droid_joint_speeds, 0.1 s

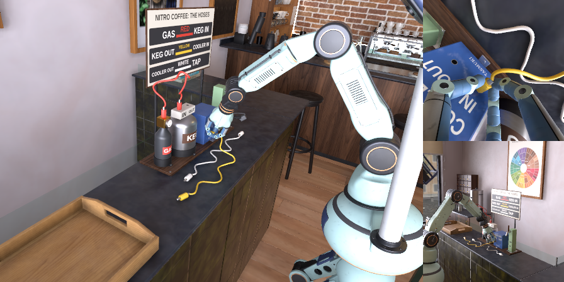R joints -3 23 103 -31 28 -74, 565 -27 983, 37 -22 -90, -16 94 -29, 7, tips 0 -24 145, 5 2 147, -5 3 147. Torso joints 274. Base. Camera 100 996 1538, 37 -81 -46, -88 -46 9

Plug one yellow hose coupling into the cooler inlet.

[-0.01, -0.07, 0.12, -0.06, -0.04, 0.07, 0.83, 0.000, 0.000, 0.000, 0.000, 0.000, 0.000, 0.000, 0.000, 0.000, 0.000, 0.003, 0.000, 0.00]
